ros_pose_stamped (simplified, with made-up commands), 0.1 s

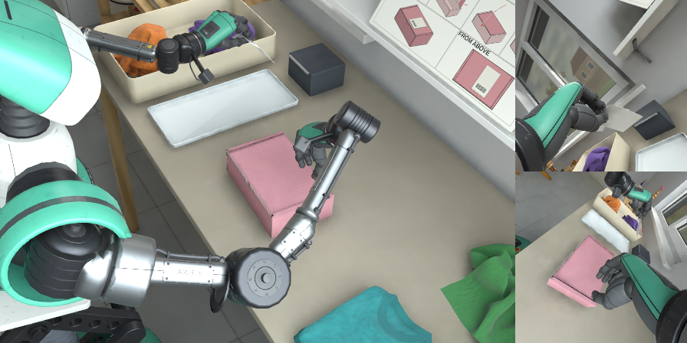R 562 -42 944, -1 0 -100, -7 100 0, 26, tips 15 27 124, 21 68 125, 4 67 125, -12 68 122, -28 70 109. L 608 385 993, 74 31 -59, -61 -4 -79, 0, tips 16 -40 124, 21 -52 125, 4 -51 125, -12 -46 121, -28 -49 109. Base. Camera 57 -855 1871, 31 64 -70, 91 -42 1
right_pose: {position: {x: 0.5624, y: -0.0425, z: 0.9439}, orientation: {x: 0.036, y: -0.999, z: -0.001, w: 0.004}}
right_gripper: {position: 0.0256}
right_thumb: {thumb_x: 0.0151, thumb_y: 0.0267, thumb_z: 0.1242}
right_index: {index_x: 0.0210, index_y: 0.0676, index_z: 0.1252}
right_middle: {middle_x: 0.0041, middle_y: 0.0669, middle_z: 0.1250}
right_ring: {ring_x: -0.0122, ring_y: 0.0683, ring_z: 0.1219}
right_little: {little_x: -0.0275, little_y: 0.0697, little_z: 0.1090}
left_pose: {position: {x: 0.6084, y: 0.3849, z: 0.9934}, orientation: {x: -0.689, y: 0.568, z: -0.212, w: 0.397}}
left_gripper: {position: 0.0000}
left_thumb: {thumb_x: 0.0157, thumb_y: -0.0401, thumb_z: 0.1236}
left_index: {index_x: 0.0210, index_y: -0.0517, index_z: 0.1252}
left_middle: {middle_x: 0.0044, middle_y: -0.0511, middle_z: 0.1252}
left_ring: {ring_x: -0.0120, ring_y: -0.0464, ring_z: 0.1210}
left_little: {little_x: -0.0280, little_y: -0.0492, little_z: 0.1092}
base: {forward: 0.0000, left: 0.0000, turn_left: 0.000}

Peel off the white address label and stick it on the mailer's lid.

right_pose: {position: {x: 0.5628, y: -0.0424, z: 0.9441}, orientation: {x: 0.036, y: -0.999, z: -0.001, w: 0.004}}
right_gripper: {position: 0.0255}
right_thumb: {thumb_x: 0.0152, thumb_y: 0.0267, thumb_z: 0.1242}
right_index: {index_x: 0.0210, index_y: 0.0677, index_z: 0.1252}
right_middle: {middle_x: 0.0041, middle_y: 0.0674, middle_z: 0.1255}
right_ring: {ring_x: -0.0122, ring_y: 0.0687, ring_z: 0.1220}
right_little: {little_x: -0.0275, little_y: 0.0695, little_z: 0.1090}
left_pose: {position: {x: 0.5964, y: 0.3840, z: 0.9932}, orientation: {x: -0.690, y: 0.568, z: -0.212, w: 0.396}}
left_thumb: {thumb_x: 0.0160, thumb_y: -0.0483, thumb_z: 0.1206}
left_index: {index_x: 0.0205, index_y: -0.0458, index_z: 0.1230}
left_middle: {middle_x: 0.0044, middle_y: -0.0481, middle_z: 0.1231}
left_ring: {ring_x: -0.0120, ring_y: -0.0460, ring_z: 0.1208}
left_little: {little_x: -0.0280, little_y: -0.0499, little_z: 0.1092}
base: {forward: 0.0001, left: 0.0000, turn_left: 0.000}
